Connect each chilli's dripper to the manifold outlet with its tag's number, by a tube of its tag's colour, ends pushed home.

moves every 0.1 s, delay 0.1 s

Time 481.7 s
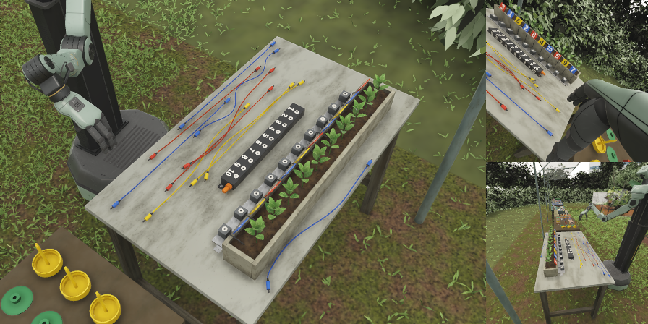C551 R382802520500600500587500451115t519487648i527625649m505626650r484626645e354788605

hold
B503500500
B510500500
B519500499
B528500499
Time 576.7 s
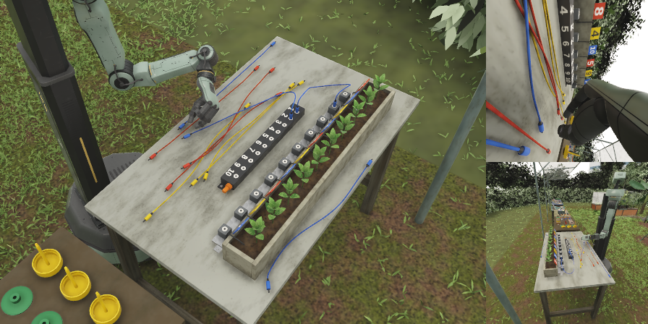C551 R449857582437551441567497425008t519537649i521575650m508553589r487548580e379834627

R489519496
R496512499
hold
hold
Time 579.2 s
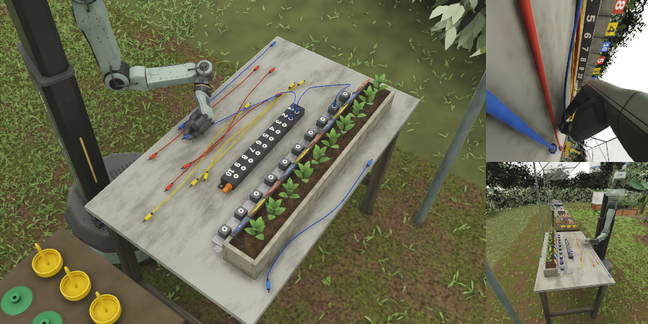C551 R447868582436550442566497425000t519544648i521570651m508553583r487548574e377834627

R499492500m500500496r500501497
R500486500t501507498i501491497r500501497
R500483500t501505499i501494499m500500497
R500483500m500500499r500502499
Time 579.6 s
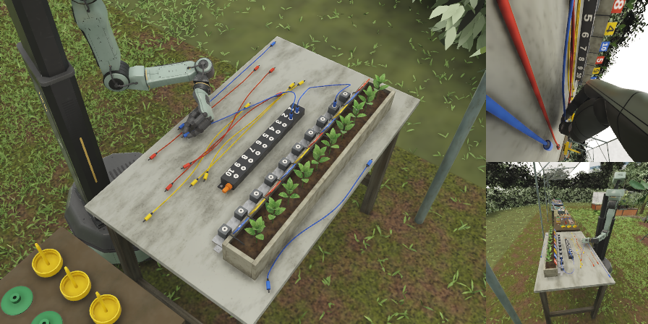C551 R447864582436551442566497425000t519543648i521569651m508553579r487549571e376834627

R500487500m500500501r500501500
R500494500i501494498r500501501
hold
hold
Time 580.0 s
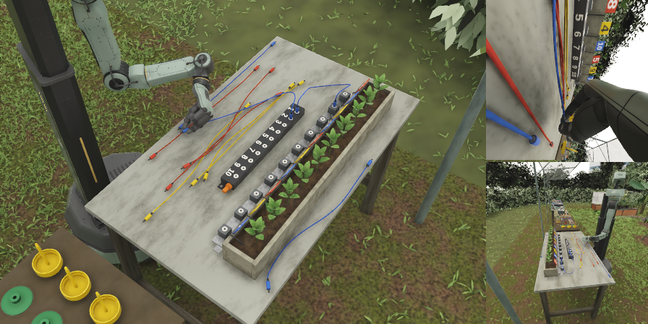C551 R447860582436551442566497425000t519542649i522569651m508553580r487550571e377834627

hold
R506487505499495497500t501507498i501494498
R512473511499490493500
R516463515502491490500
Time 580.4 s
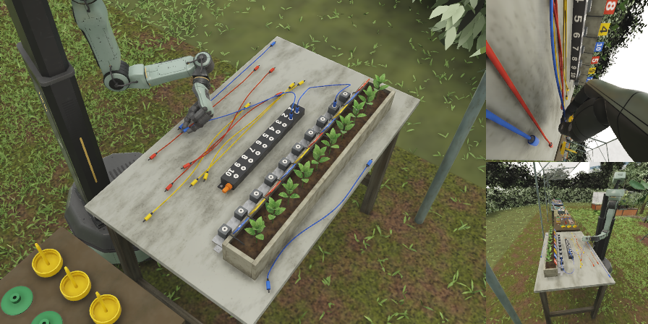C551 R449856583441552439570495428000t519542649i522569651m508553580r487551571e375834627

R518457516504494487500t501508498i501492498m500500499r500500499
R524454517506497484500t501510497i501491497m500500498r500501498
R528455519507499484500t501511497i501489497m500501497r500501497
R534461520508500483500t502512496i502488496
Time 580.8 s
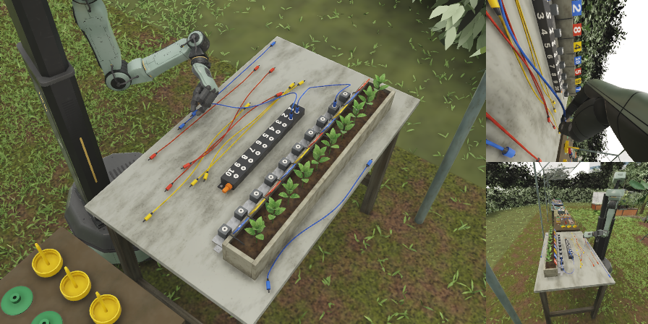C551 R459837590459568439573484433000t519543649i521569651m508553579r487551570e383834629

R539469520509501482500t502513496i502487496m500501498
R543477520511503484500t502514495
R547484520513504485500t501510497i501491497m500500499
R549488519514504485500t501508497i501492497
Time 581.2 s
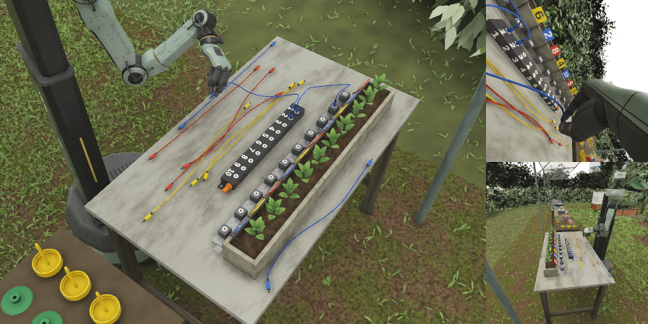C551 R481825601479586454564477427000t519543648i521569651m508554576r487552568e401829633

R548490519514504485500t502509498i502490497
R548491519513505484500t502511497i502489497
R548491519513505484500t502513496i502488496
R548491519514505486500t502514495i502487495
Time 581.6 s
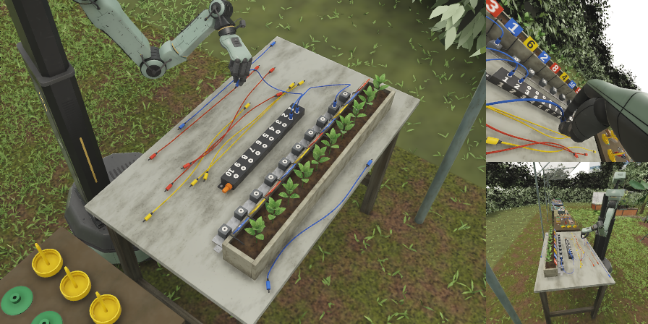C551 R501821609495596471555478419000t519543649i522569651m508554576r487552568e417822635

R549492519514506488500
R550493519512507490500t502513496
R550493517511508491500
R550497506510508491500
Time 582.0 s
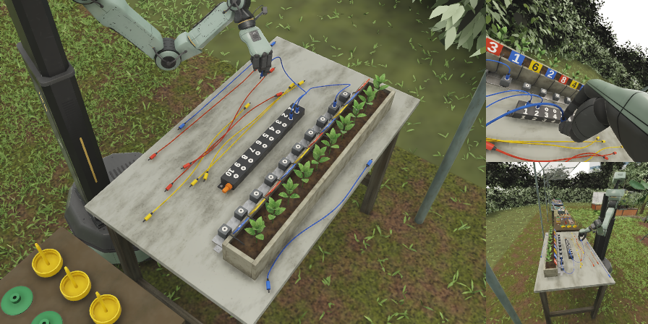C551 R526817620511599491541488410000t519543648i522569650m508554576r487552568e433811637

R550503493509509491500
R543510475508509491500
R534515461507509490500
R526518453505509490500
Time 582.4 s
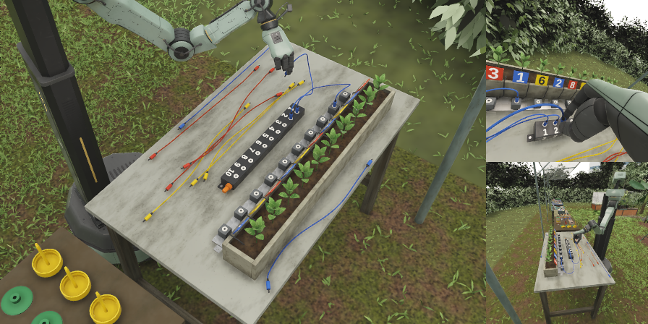C551 R546820611523597501527495404000t519543648i522569650m508554576r487552568e442803632

R522519451504509490500
R521520450504508489500
R520522451503508488500
R518528455502507487500
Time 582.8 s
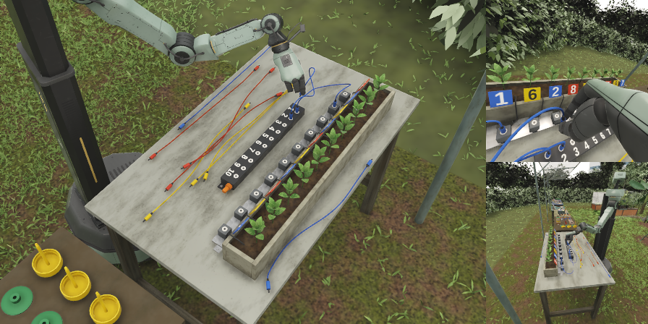C551 R555827592535593503515498401000t519543648i522569650m508554576r487552568e444801622

R514534462502506486500
R508538474501504488500
R504538486500503492500
R501534494499502496500
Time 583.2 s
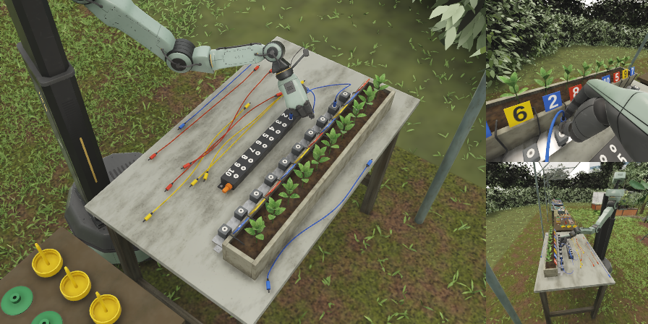C551 R562841578551586503507499400000t519543648i522569650m508554576r487552568e441804617

R499527498
R498516499
Rt502510497i501491497r500500499
Rt501506498i500495499
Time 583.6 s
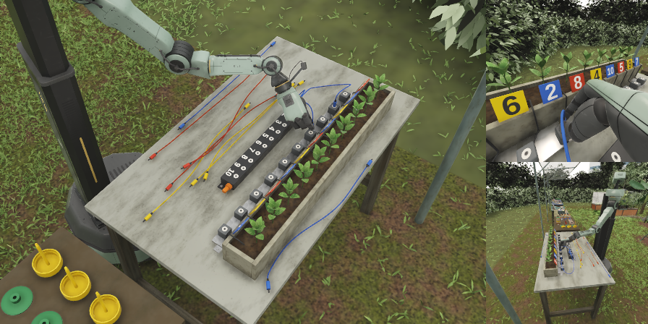C551 R562851577553585501506498400000t519543648i522569650m508554576r487552568e441804617

Rt502507498m500499501r500500501
Ri501494498m500499502
R500502500i501492498
R500503500501500501500
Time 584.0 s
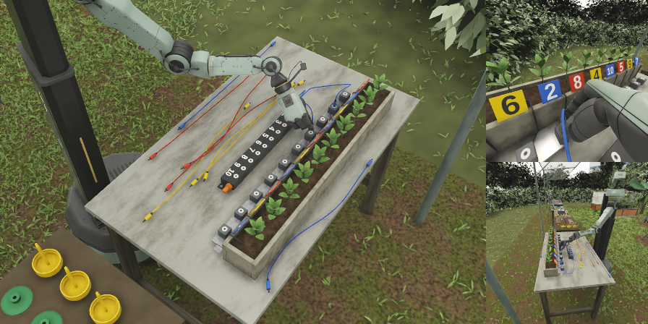C551 R562851577553585501506498400000t520543648i521570651m508553577r487551568e441804617

R500503500
R499503500500500501500
R499503500
R500504500
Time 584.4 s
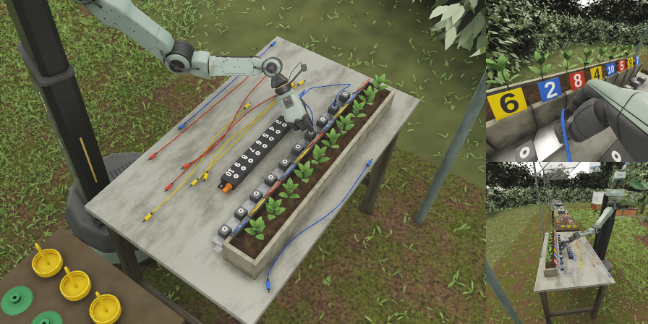C551 R562852577552585502506499400000t520543648i521570651m508553578r487552569e441804617

R500504500
R500504500
Rt500508498
R500503501t501509497i502491497m500500499
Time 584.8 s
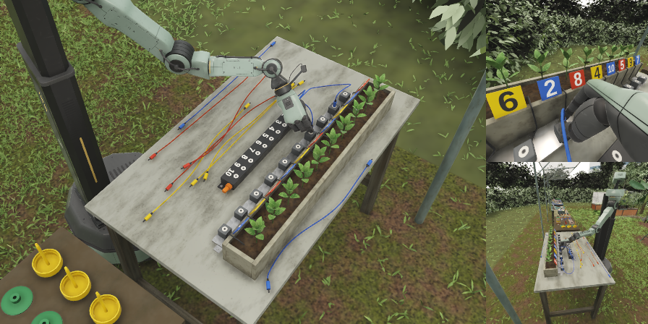C551 R562853577552585502506498400000t520543648i521570651m508553578r487552569e441804617

Rt501511497i502489497m500501499r500500499
Rt501512496i502488496m500501498
Rt501513496i502487496
Rt502517495i503483494
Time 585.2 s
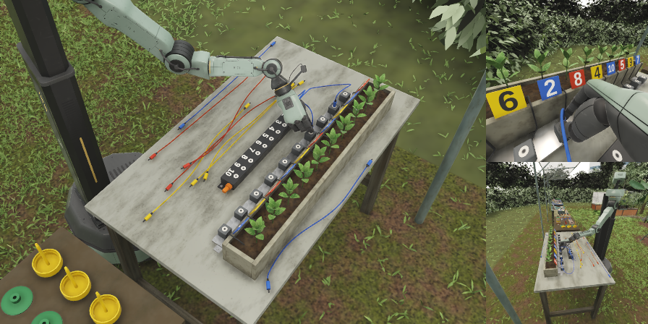C551 R562853577552585502506498400000t520544648i522569651m508554576r487552568e441804617

R500505500t502519494i503481493
R500507500t502519493
R499508500i502480492
R499508500
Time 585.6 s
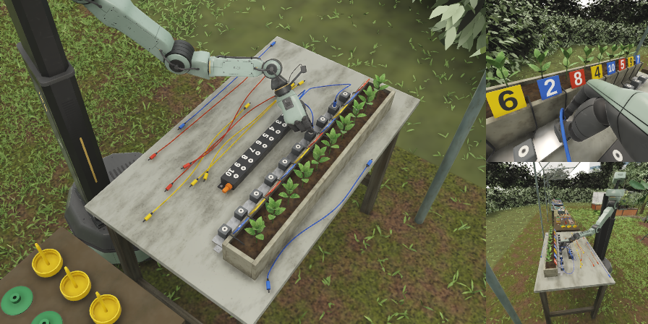C551 R562854577552585502506498400000t520545648i522569651m508554576r487552568e441804617

R500507501
hold
hold
hold
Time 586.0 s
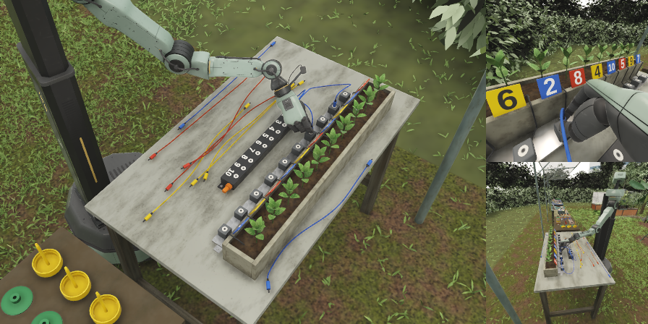C551 R562854577553585502506498400000t520544648i521569651m508554576r487552568e441804617

R500503500
R500500500t501514495i502485495
Rt501505499i501495499
R500500501t501500500i500501500
